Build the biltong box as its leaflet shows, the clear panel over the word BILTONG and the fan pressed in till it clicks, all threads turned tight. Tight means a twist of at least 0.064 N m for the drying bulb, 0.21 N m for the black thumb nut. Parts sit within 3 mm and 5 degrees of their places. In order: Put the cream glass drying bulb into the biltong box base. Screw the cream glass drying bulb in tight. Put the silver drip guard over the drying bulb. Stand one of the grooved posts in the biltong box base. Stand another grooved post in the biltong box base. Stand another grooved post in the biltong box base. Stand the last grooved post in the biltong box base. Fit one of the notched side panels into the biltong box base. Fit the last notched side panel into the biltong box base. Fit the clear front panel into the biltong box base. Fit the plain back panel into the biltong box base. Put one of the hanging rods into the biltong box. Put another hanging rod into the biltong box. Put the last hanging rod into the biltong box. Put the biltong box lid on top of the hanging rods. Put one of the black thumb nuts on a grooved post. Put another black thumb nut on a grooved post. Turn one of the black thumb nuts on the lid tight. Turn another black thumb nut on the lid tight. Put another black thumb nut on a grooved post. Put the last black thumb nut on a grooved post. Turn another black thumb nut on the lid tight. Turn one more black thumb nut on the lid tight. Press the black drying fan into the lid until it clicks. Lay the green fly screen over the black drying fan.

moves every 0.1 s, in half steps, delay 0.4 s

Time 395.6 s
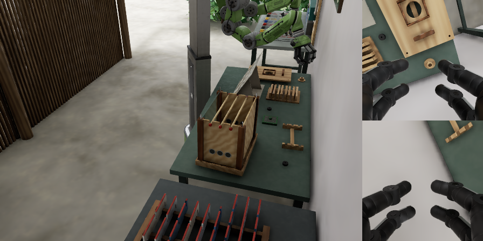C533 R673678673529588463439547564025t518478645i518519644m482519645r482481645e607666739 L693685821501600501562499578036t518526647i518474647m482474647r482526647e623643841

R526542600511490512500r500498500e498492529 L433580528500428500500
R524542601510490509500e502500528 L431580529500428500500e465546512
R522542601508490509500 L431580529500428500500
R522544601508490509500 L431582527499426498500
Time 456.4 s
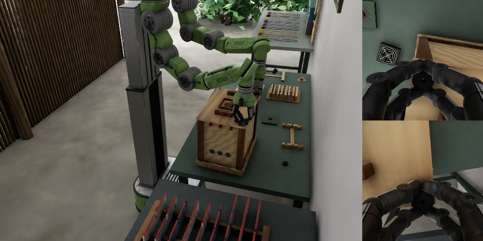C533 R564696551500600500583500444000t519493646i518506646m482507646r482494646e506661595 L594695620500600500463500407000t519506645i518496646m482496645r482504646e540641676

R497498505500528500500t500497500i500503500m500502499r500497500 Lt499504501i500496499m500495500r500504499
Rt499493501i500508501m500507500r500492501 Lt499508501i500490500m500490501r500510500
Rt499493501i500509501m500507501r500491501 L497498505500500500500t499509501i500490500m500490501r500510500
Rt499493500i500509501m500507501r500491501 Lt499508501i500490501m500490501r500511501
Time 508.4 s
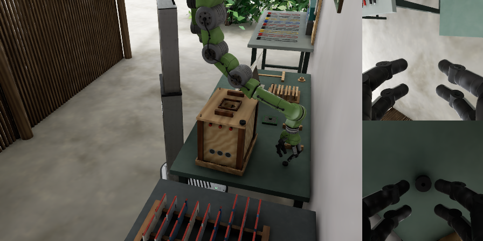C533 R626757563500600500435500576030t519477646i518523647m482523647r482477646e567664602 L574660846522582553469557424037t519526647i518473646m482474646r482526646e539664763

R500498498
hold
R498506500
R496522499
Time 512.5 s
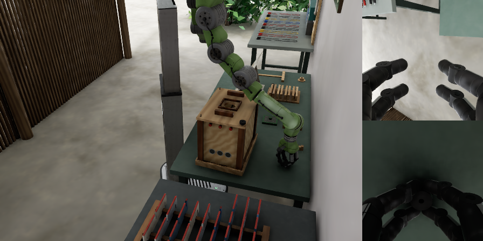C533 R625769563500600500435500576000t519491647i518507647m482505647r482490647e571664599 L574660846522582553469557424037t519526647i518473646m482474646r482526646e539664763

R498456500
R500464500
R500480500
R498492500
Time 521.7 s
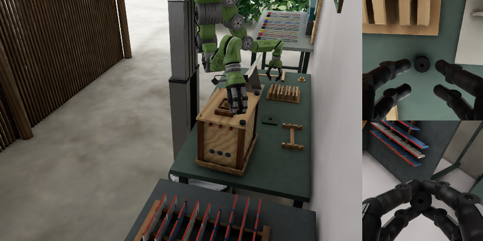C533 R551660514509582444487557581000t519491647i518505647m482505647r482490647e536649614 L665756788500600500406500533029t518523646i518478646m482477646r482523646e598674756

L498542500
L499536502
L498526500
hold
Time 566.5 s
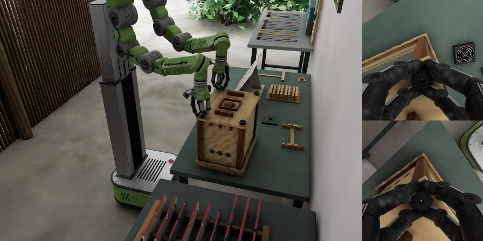C533 R518696571500600500455500589000t519491646i518505646m482504645r482496646e459648620 L548696640500600500582500558000t519508645i518493647m482495647r482506646e498650697

R494496499498618500500 L501498506500616498500
R494496499498618500500 L501498506500614498500
R494496499500618500500 L503498505500616498500r500488495
R494496501500618500500 L501498506500616500500e502474501
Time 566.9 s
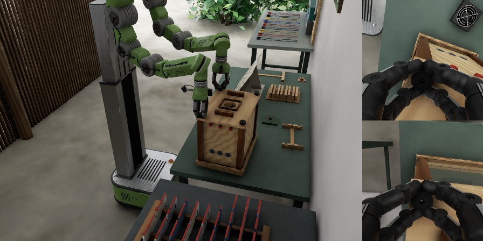C533 R518696571500600500536500593000t519492645i518506646m482505645r482497645e460652620 L548696640499600500598501480000t519508645i518493647m482495647r482506646e498647697

R494496501500618502500e505504495 L502498508500616500500e504482499
R496496501500618502500 L502498508500616498500m500508496
R494496501500616500500 L503498505500616498500t499498499i500512495
R494496501498616500500 L503498505500616498500
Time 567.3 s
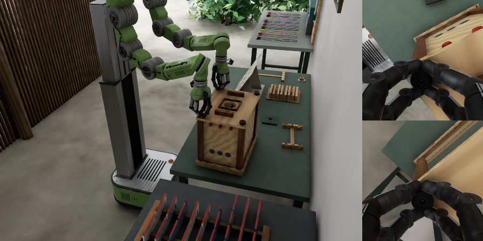C533 R518696571500600500589500546000t519492645i518506646m482505646r482498645e461656619 L548696639500600500561500421000t519506644i518493647m482497646r482508647e497645698

R496498501498618500500t500505498i500493497 L503498505500618500500e504468499
R498496499500594500500 L503500503500594500500
R496496499500550500500 L503500503500550500500
Rt500505498i500498499m500487495r500502499
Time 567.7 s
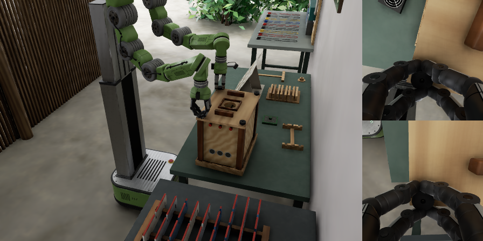C533 R518696571500600501594500465000t518491646i518503645m482509647r482499645e462658618 L548696639500600500484500401000t519504644i518493646m482501644r482510647e497642698

Lt499501501i500510496m500501500r500486495
hold
Ri500497498 Lt499502501i500507497m500498500r500487495
Rr500503499 Lt499509502i500497499m500488502r500498497
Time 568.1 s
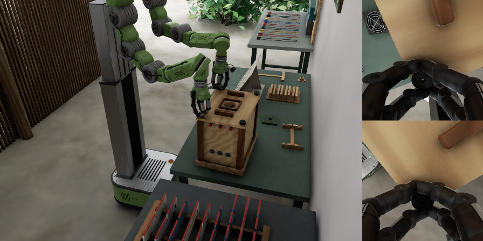C533 R518696571500600500556500417000t519491646i518498644m482509647r482501643e462660618 L548696640499600500429499430000t519504644i518493647m482503643r482511648e497637698

Lt499517502i500486500m500476503r500509498
Lt499519502i500482500m500472504r500513499
Rt500507497 L503498503t500516501i500481500m500471504
Rr500503498 Lt500507500i500490500m500484501r500508500
Lt500502500m500495500r500504500
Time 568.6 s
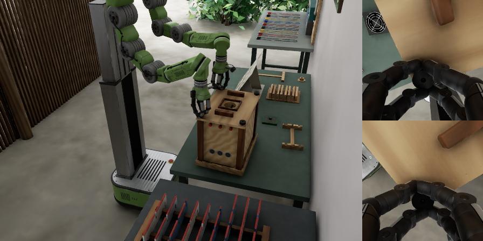C533 R518696571500600500556500417000t519490646i518499644m482509647r482502644e462660618 L548696640499600500429499430001t519508645i518492646m482502642r482512647e497637698

Lt500499500i500500501m500501500
L497498503500478500500i500501500
L497498503500438500500
L497498503500408498500
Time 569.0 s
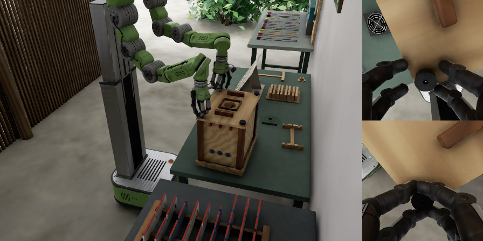C533 R518696571500600500556500417000t519490647i518498644m482509647r482501644e462660618 L549696640500600500429500430037t518527646i518474646m482472647r482524647e497637698

L499498502500396498500
L492498502500416500500
L484496502500456500500
L476498502
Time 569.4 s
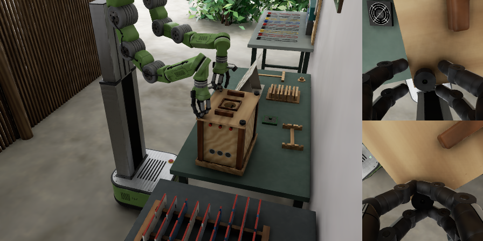C533 R518696571500600500556500417000t519490647i518498644m482509647r482502644e462660618 L548696640500600500450500413036t518526646i518474647m482474647r482525647e497638698

L474498502
L480496503
hold
hold
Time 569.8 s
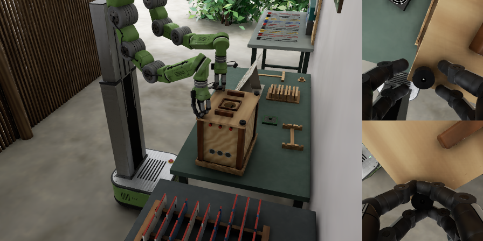C533 R518696571500600500556500417000t519490646i518498644m482508647r482501644e462660618 L547696640500600500495500400035t518526647i518475647m482474647r482525647e496641698

hold
L494498501
L492498500t500497500i500503500m500503500r500497500
Lt500495500i500505500m500505500r500495500
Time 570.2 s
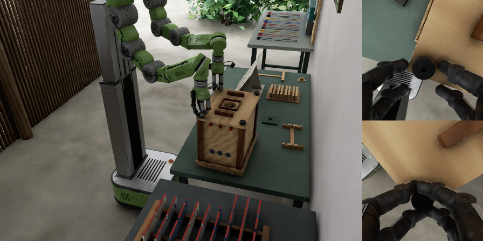C533 R518696571500600500556500417000t519490647i518498644m482508647r482501644e462660618 L544696640500600500495500400035t518526647i518475647m482474647r482525647e494642699

L495496503m500505500r500495500
Lt500495500i500505500m500505500r500495500
L497498503t500495500i500505500m500505500r500495500
Lt500499500i500505500m500505500r500495500
Lt500501500i500500499m500505500r500495500
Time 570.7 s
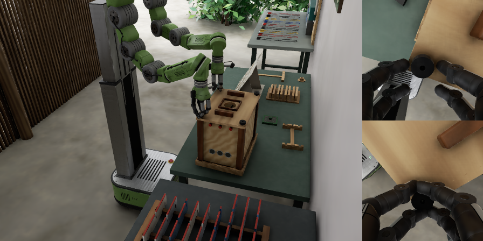C533 R518696571500600500556500417000t519490646i518498644m482508647r482501644e462660618 L543696640500600500495500400031t518523646i518477647m482476647r482524647e494643699

Lm500505500r500495500
Lm500505500r500495500
Lm500505500r500495500
Li500499501m500505500r500495500
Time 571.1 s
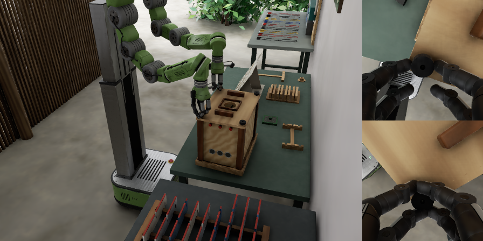C533 R518696571500600500556500417000t519490646i518498644m482508647r482501644e462660618 L543696640500600500495500400024t518520647i518479647m482482647r482518647e494642699

Lm500506500r500495500
Lm500506500r500495500
Lm500506500r500495500
Lt500484495i500522492m500519490r500481490
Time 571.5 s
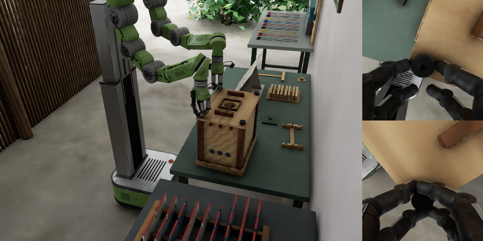C533 R518696571500600500556500417000t519490646i518498644m482508647r482501644e462660618 L543696640500600500495500400027t518521647i518479646m482487647r482512647e494643699

Lt500497500i500504500m500503500r500497500
Lt500496499i500507498m500508497r500492497
Lt500481491i500527487m500528483r500473483
Lt500467481i500545471m500544464r500457464
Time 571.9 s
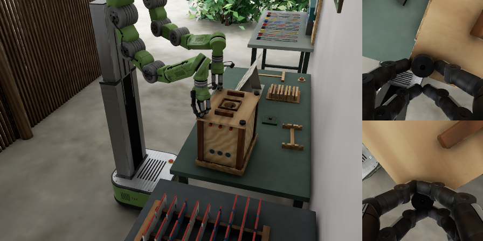C533 R518696571500600500556500417000t519490646i518498644m482508647r482501644e462660618 L543696640500600500495500400028t518521647i518478647m482493647r482507647e494643699

Lt500463476i500550463m500548454r500452455
L497496503500504500500t500464477i500549464m500547456r500453457
L498496507500520500500m500547456
L498496509500538500500i500550464
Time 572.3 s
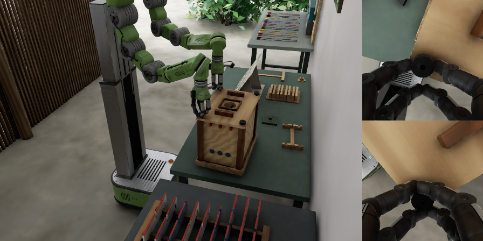C533 R518696571500600500556500417000t519490646i518498644m482508647r482501644e462660618 L543696640500600500495500400022t518519647i518481647m482495647r482506647e494643699

L498496511500548498500t499465478
L500496510500550498500
L500496510500550500500
L500496510500546500500
